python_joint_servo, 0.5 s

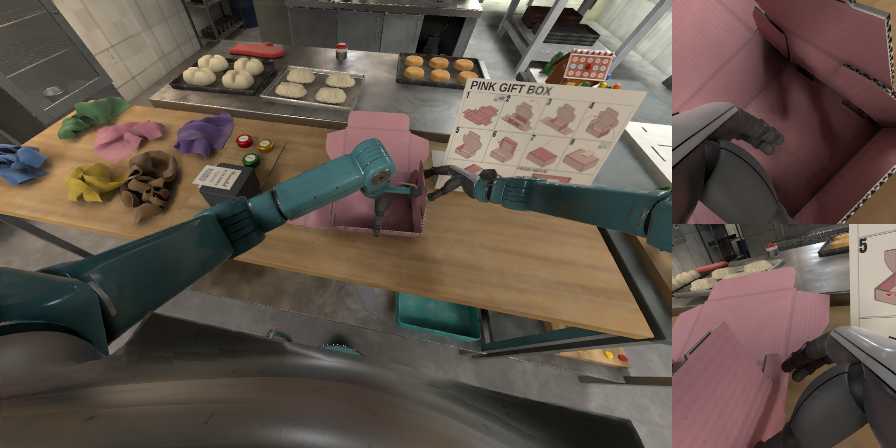R joints 87 37 -123 67 21 19 136, 604 -148 67, -8 81 -59, 100 3 -9, 86, tips 15 -1 125, 21 100 125, 4 100 126. L joints 55 3 -59 79 34 -88 57, 485 -34 40, -35 -11 -93, -94 7 35, 96, tips 15 9 122, 21 -106 124, 3 -106 126. Torso joints 348. Base. Camera 123 13 541, 54 11 -83, 19 -98 0
right.servo_j([1.519, 0.640, -2.144, 1.169, 0.371, 0.332, 2.377])
right.gripper.move(0.086)
right.move_thumb(0.015, -0.001, 0.125)
right.move_index(0.021, 0.100, 0.125)
right.move_middle(0.004, 0.100, 0.126)
left.servo_j([0.961, 0.058, -1.030, 1.376, 0.587, -1.537, 0.996])
left.gripper.move(0.096)
left.move_thumb(0.015, 0.009, 0.122)
left.move_index(0.021, -0.106, 0.124)
left.move_middle(0.003, -0.106, 0.126)
torso.move(0.348)
base.move(0.000, 0.000, 0.000)

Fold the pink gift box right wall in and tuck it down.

right.servo_j([1.515, 0.638, -2.142, 1.167, 0.372, 0.328, 2.376])
right.gripper.move(0.089)
right.move_thumb(0.018, -0.004, 0.125)
left.servo_j([0.961, 0.053, -1.028, 1.360, 0.595, -1.539, 0.994])
left.move_thumb(0.017, 0.008, 0.122)
left.move_middle(0.004, -0.105, 0.126)
